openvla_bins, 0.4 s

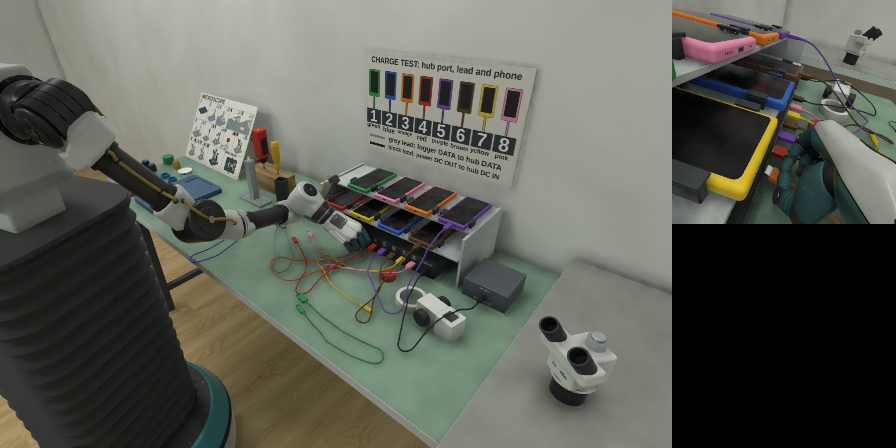R 77 63 1171, 44 64 63, 68 22 -70, 0, tips 17 40 106, 19 51 108, 7 44 68, -10 41 61, -21 40 55. Base. Camera 1442, -4 -85 -52

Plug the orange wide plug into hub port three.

117 128 118 129 130 134 6 127 120 130 127 137 129 127 128 132 128 126 131 128 128 130 128 128 128
